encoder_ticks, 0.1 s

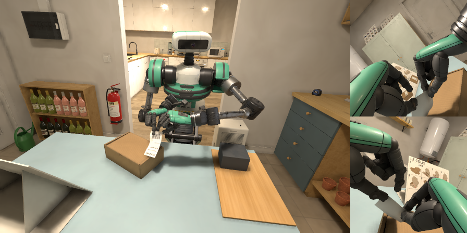R joints 18 13 -37 133 -46 -88 66, 500 -129 960, 64 -6 -76, 62 -56 56, 0, tips 15 39 124, 18 50 125, 6 44 71, -10 40 63, -21 39 57. L joints 73 31 -65 88 127 -43 -61, 522 -89 993, 3 -64 -76, -4 76 -64, 5, tips 15 -33 124, 15 -61 125, 7 -43 74, -10 -40 66, -22 -39 60. Torso joints 220. Base. Camera 1120 15 1341, -90 -7 -43, -10 99 4
2248,2192,1631,3557,1522,1050,2801,0,15,39,124,18,50,125,6,44,71,-10,40,63,-21,39,57,2882,2403,1303,3047,3499,1560,1351,5,15,-33,124,15,-61,125,7,-43,74,-10,-40,66,-22,-39,60,220,0,0,2048

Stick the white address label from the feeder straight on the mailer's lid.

2248,2192,1631,3557,1522,1050,2801,0,17,52,120,19,39,120,6,44,69,-10,40,61,-21,40,56,2882,2403,1303,3047,3499,1560,1351,5,15,-33,125,15,-61,125,7,-43,74,-10,-40,66,-21,-39,60,220,0,0,2048
